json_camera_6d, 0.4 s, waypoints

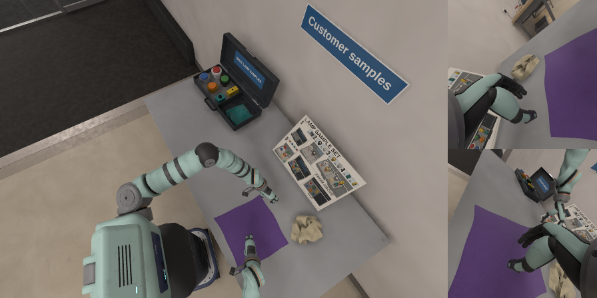R 108 443 1007, -1 35 94, 14 -93 35, 38, tips 13 14 105, 18 64 106, 3 65 106. L 218 250 1104, 6 45 89, -88 -40 26, 36, tips 13 -15 105, 18 -63 105, 4 -64 105. Base. Camera 1207, -2 -44 -90
{"right": {"position": [0.108, 0.443, 1.007], "rotation": [-0.990, -0.135, 0.039, 0.140, -0.928, 0.345], "gripper": 0.038, "thumb": [0.013, 0.014, 0.105], "index": [0.018, 0.064, 0.106], "middle": [0.003, 0.065, 0.106]}, "left": {"position": [0.218, 0.250, 1.104], "rotation": [-0.473, 0.798, -0.373, -0.879, -0.399, 0.262], "gripper": 0.036, "thumb": [0.013, -0.015, 0.105], "index": [0.018, -0.063, 0.105], "middle": [0.004, -0.064, 0.105]}, "base": [0.000, 0.000, 0.000]}

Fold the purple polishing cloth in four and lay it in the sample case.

{"right": {"position": [0.051, 0.438, 1.056], "rotation": [-0.942, 0.305, -0.139, -0.335, -0.860, 0.385], "gripper": 0.037, "thumb": [0.013, 0.014, 0.105], "index": [0.018, 0.064, 0.106], "middle": [0.003, 0.064, 0.106]}, "left": {"position": [0.244, 0.337, 1.102], "rotation": [-0.829, 0.509, -0.231, -0.558, -0.735, 0.386], "gripper": 0.036, "thumb": [0.013, -0.014, 0.105], "index": [0.018, -0.063, 0.105], "middle": [0.004, -0.063, 0.105]}, "base": [0.000, 0.000, 0.000]}
